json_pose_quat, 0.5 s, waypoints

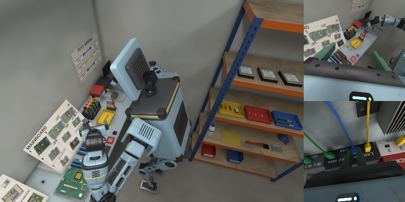R 646 -371 38, 56 7 -83, -12 99 1, 15. L 308 291 407, 56 -66 -50, -76 -65 2, 110. Base. Camera -142 709 1174, 21 -67 -72, -94 -35 5
{"right": {"position": [0.646, -0.371, 0.038], "rotation": [0.292, -0.057, 0.954, 0.021], "gripper": 0.015}, "left": {"position": [0.308, 0.291, 0.407], "rotation": [0.217, 0.788, -0.357, 0.453], "gripper": 0.110}, "base": [0.000, 0.000, 0.000]}

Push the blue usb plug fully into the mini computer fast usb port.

{"right": {"position": [0.642, -0.372, 0.038], "rotation": [0.297, -0.056, 0.953, 0.022], "gripper": 0.000}, "left": {"position": [0.310, 0.291, 0.407], "rotation": [0.217, 0.788, -0.357, 0.452]}, "base": [0.001, 0.000, 0.001]}
